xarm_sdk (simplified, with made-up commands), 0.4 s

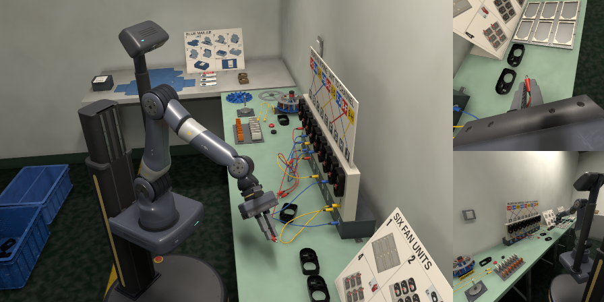R 593 -46 124, 60 -26 -76, -40 -92 0, 11. Base. Camera 1048 -874 956, -51 70 -49, 83 55 -6
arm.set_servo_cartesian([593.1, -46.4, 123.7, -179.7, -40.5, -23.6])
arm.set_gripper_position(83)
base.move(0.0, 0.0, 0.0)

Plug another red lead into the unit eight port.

arm.set_servo_cartesian([607.6, -64.4, 126.0, -180.0, -41.4, -25.5])
arm.set_gripper_position(0)
base.move(0.0, -0.1, 0.0)
